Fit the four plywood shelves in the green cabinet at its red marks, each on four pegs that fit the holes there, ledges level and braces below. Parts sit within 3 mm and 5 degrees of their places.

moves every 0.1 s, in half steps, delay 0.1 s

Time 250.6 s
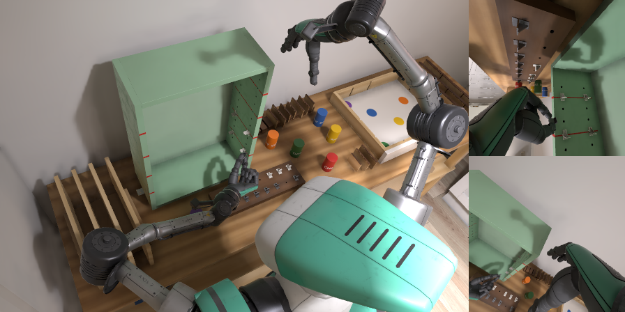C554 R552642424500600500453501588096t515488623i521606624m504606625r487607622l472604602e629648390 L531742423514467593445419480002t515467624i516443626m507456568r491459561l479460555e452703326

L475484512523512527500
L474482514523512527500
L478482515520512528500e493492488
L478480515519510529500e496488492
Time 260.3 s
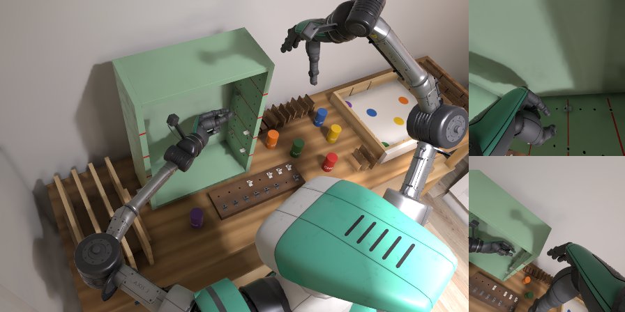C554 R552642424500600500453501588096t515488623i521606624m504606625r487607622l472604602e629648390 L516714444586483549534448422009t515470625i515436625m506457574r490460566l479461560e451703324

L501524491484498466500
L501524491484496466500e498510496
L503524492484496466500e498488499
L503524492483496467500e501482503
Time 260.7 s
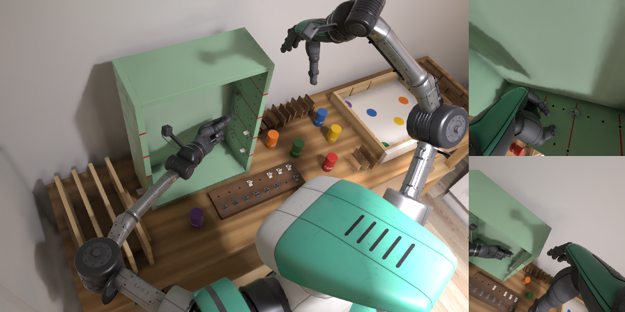C554 R552642424500600500453501588096t515488623i521606624m504606625r487607622l472604602e629648390 L516719442578467554520432430009t515470625i515436625m506457574r490460566l479461560e451707323

L502524494483494467500e501486503
L502524494483492467500e501492503
L502524494483492467500
L502522494483492467500
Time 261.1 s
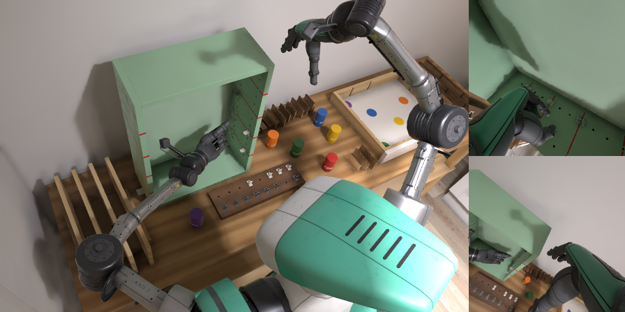C554 R553643424500600500453501588096t515488623i521606624m504606625r487607622l472604602e629648390 L516724441565456562504420440009t515470625i515436625m506457574r490460566l479461560e451704323

L501522491483490467500
L503522492482490469500
L503520492482490469500
L503520492482488469500
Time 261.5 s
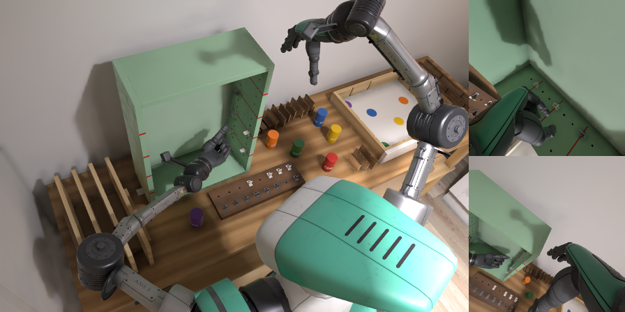C554 R552642424500600500453501588096t515488623i521606624m504606625r487607622l472604602e629648390 L515729440549451572488414450009t515470625i515436625m506457574r490460566l479461560e451704324

L504522493482488469500
L504520493481488471500
L506520492479488470500
L504516491479486470500
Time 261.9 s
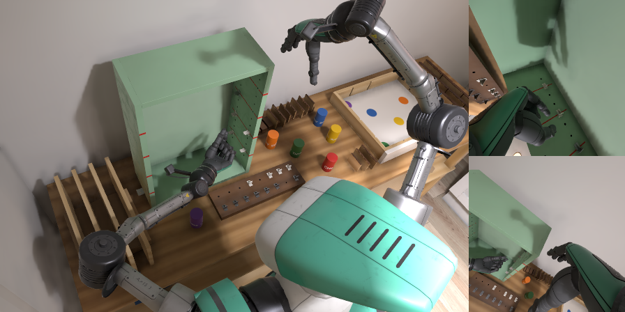C554 R552642424500600500453501588096t515488623i521606624m504606625r487607622l472604602e629648390 L515733439530453583472412460009t515470625i515436625m506457574r490460566l479461560e451703325

L507516490480486472500
L507516490480486472500
L507514490480486472500
L507514490477486473500
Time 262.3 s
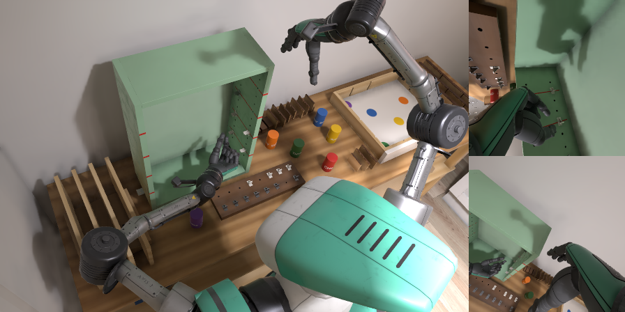C554 R552642424500600500453501588096t515488623i521606624m504606625r487607622l472604602e629648390 L516737437511462592457415470009t515470625i515436625m506457574r490460566l479461560e452701326

L508514488477486473500
L508512488477484473500
L509510487477484473500
L509510487476484475500
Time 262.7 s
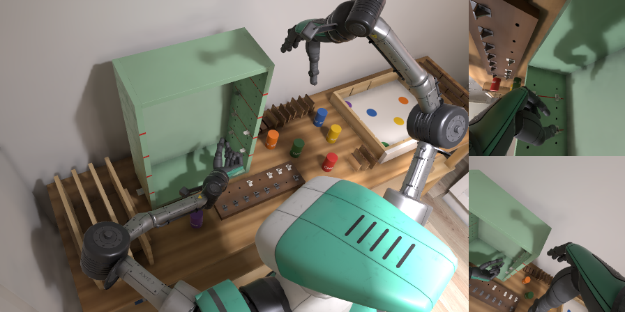C554 R552642424500600500453501588096t515488623i521606624m504606625r487607622l472604602e629648390 L516741435494477597443421478009t515470625i515436625m506457574r490460566l479461560e453698328

L509510487478484476500
L507508486478484476500
L508508484476484475500
L511506483475484476500
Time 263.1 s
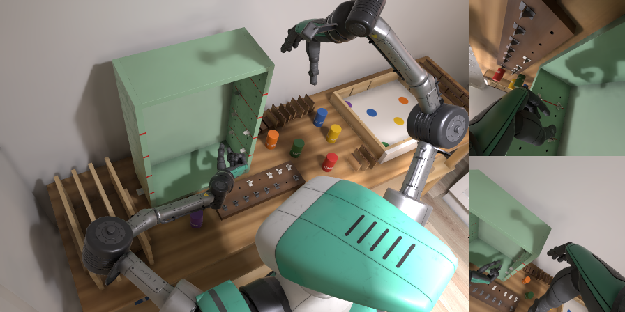C554 R552642424500600500453501588096t515488623i521606624m504606625r487607622l472604602e629648390 L518744432479497598431430483009t515470625i515436625m506457574r490460566l479461560e455695329

L511506483475484476500
L509506482476484475500
L508506481475484476500
L509506482475484476500
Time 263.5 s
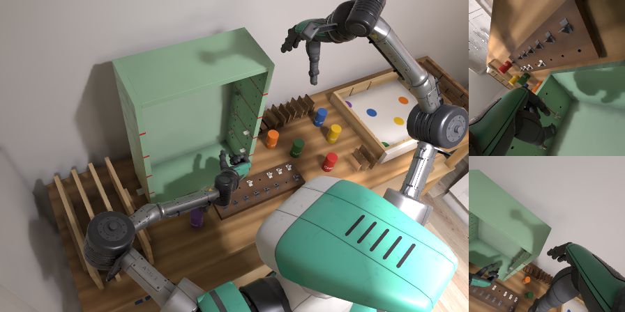C554 R553642424500600500453501588096t515488623i521606624m504606625r487607622l472604602e629648390 L519746428469519593421441486009t515470625i515436625m506457574r490460566l479461560e456691331

L510504481477484477500
L510504481475484476500
L509504479475484476500
L508502481475482476500
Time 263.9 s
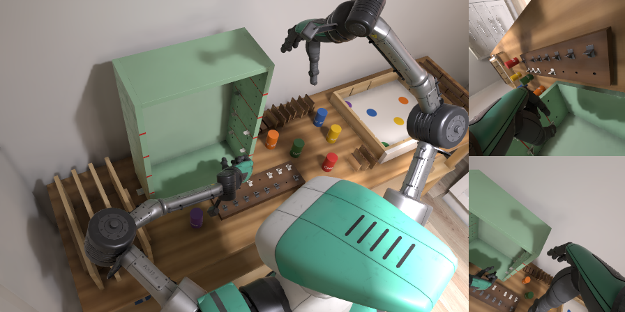C554 R552642424500600500453501588096t515488623i521606624m504606625r487607622l472604602e629648390 L521748424464542583413453486009t515470625i515436625m506457574r490460566l479461560e457688331

L509502479475482476500
L510504481475484476500
L508504481477484477500
L508502481477482477500e499490497
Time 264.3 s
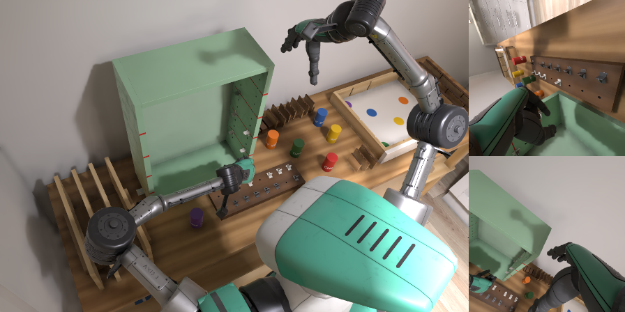C554 R552642424500600500453501588096t515488623i521606624m504606625r487607622l472604602e629648390 L523750419463563569408466481009t515470625i515436625m506457574r490460566l479461560e457686331

L508504481475482476500
L508504481475484476500
L506504480475484476500
L507504483475484476500
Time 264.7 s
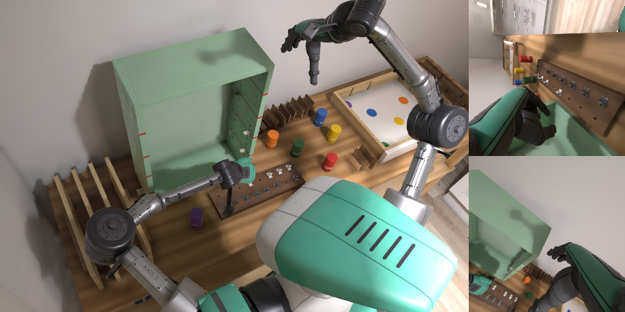C554 R553642424500600500453501588096t515488623i521606624m504606625r487607622l472604602e629648390 L525752414468580551406479474009t515470625i515436625m506457574r490460566l479461560e457686331

L507506483475484476500
L507506483475484476500
L504506483476484475500
L504508483476484475500
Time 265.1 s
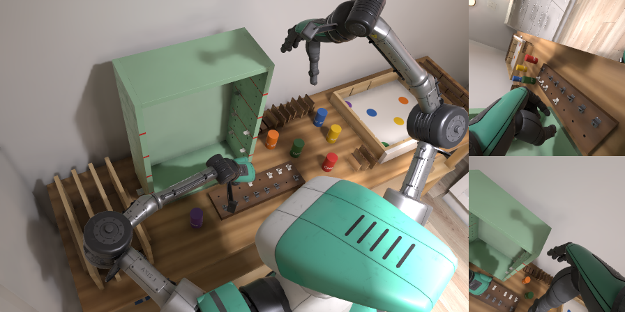C554 R553642424500600500453501588096t515488623i521606624m504606625r487607622l472604602e629648390 L527753409479593531407490465009t515470625i515436625m506457574r490460566l479461560e456689330

L503508485477484477500
L503510485477484477500e494516494
L504512486478484476500e494516494
L503516488478484478500
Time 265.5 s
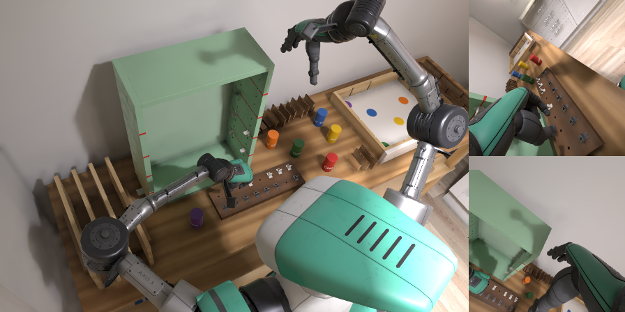C554 R552642424500600500453500588096t515488623i521606624m504606625r487607622l472604602e629648390 L528756405494599512411500455009t515470625i515436625m506457574r490460566l479461560e454693329

L502524489481488482500
L501528491487492487500
L502520494493494493500
hold
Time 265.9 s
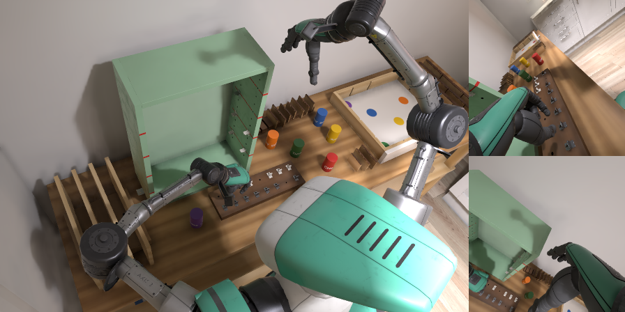C554 R552642424500600500453501588096t515488623i521606624m504606625r487607622l472604602e629648390 L529761402505600500415505447009t515470625i515436625m506457574r490460566l479461560e453698328

hold
L500500500
L500502500
L500512500503502502500
L501522498505504503500
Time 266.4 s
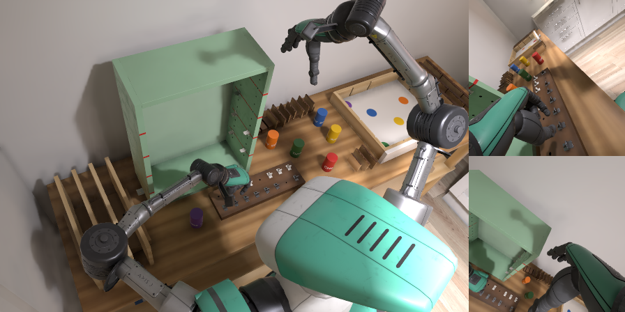C554 R552642424500600500453501588096t515488623i521606624m504606625r487607622l472604602e629648390 L529762402506600500416505447009t515470625i515436625m506457574r490460566l479461560e453699328

L501516498
hold
hold
hold
L499506502
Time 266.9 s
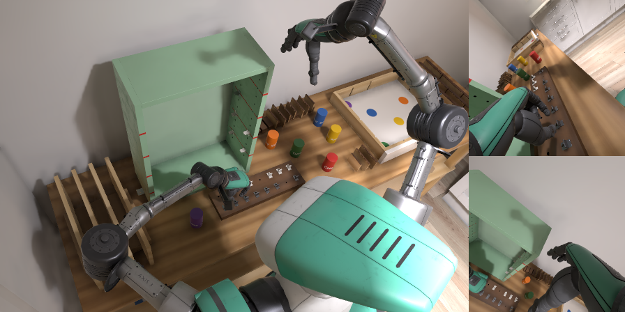C554 R552642424500600500453501588096t515488623i521606624m504606625r487607622l472604602e629648390 L529765402504600502415505448009t515470625i515436625m506457574r490460566l479461560e453700328

L497514501
L498518499
L501520496
L503520495
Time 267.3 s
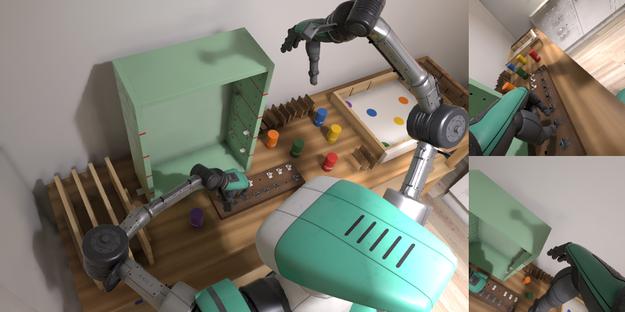C554 R552642424500600500453501588096t515488623i521606624m504606625r487607622l472604602e629648390 L529768402504600502415505448009t515470625i515436625m506457574r490460566l479461560e453701328

L503518495
L502514497
L502508497
hold
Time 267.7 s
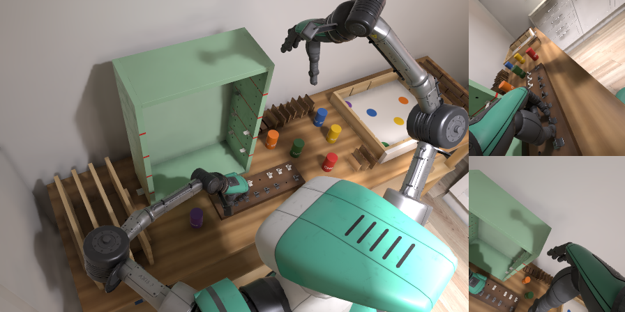C554 R552642424500600500453501588096t515488623i521606624m504606625r487607622l472604602e629648390 L529772401504600502415504448009t515470625i515436625m506457574r490460566l479461560e453703328

L500500500
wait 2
Lt500496500i500502501
Lt500494500i500504501
Lt500494500i500505500
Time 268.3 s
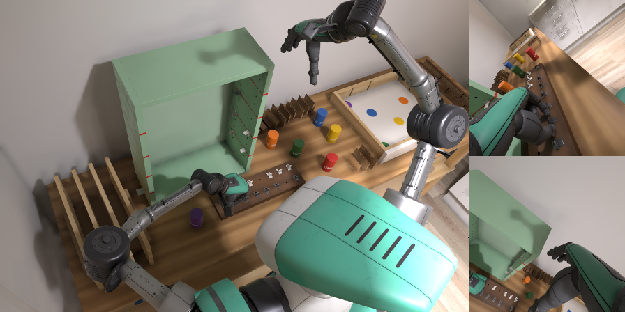C554 R552642424500600500453501588096t515488623i521606624m504606625r487607622l472604602e629648390 L529772401504600502415504448007t515469625i515437626m506457574r490460566l479461560e453704328

Lt500494500i501508500
Lt500498500i501507500
Lt501495498i501506498m500500499r500500499l500500499
Lt501494498m500500497r500500497l500500498
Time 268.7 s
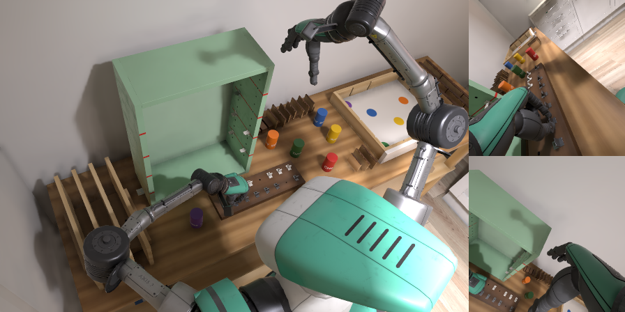C554 R552642424500600500453501588096t515488623i521606624m504606625r487607622l472604602e629648390 L529772401504600502415505448001t515466625i516442627m506457574r490460566l479461560e453703328

Ll500500497
Lt501495498m500500497r500500497
Lm500500497r500499498l500499498
hold
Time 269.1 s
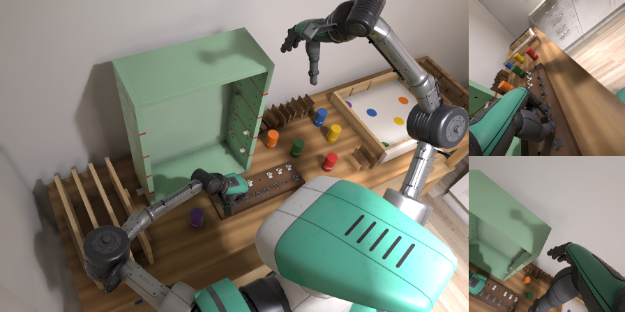C554 R552642424500600500453501588096t515488623i521606624m504606625r487607622l472604602e629648390 L529772401504600502415504448001t515465625i516442626m506456571r490460563l478461557e453704328

hold
hold
L501496498t500495499m500500499r500499499l501500499
L501494498
